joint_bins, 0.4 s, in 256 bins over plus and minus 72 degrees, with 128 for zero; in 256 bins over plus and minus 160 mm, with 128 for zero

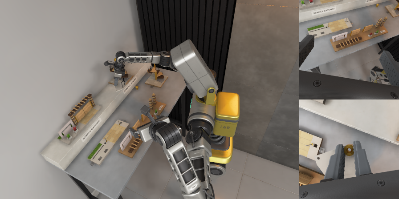R joints 99 25 -81 53 -94 83 8, 651 -190 250, 35 13 -93, 34 -94 0, 16. L joints 56 101 13 109 -40 93 -5, 249 313 509, 59 -56 -58, -72 -70 -6, 110. Torso joints 424. Base. Camera 15 789 1153, 28 -66 -70, -96 -27 -12

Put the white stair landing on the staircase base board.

127 150 130 148 129 130 126 0 128 128 128 128 128 128 128 255 128 128 128 128
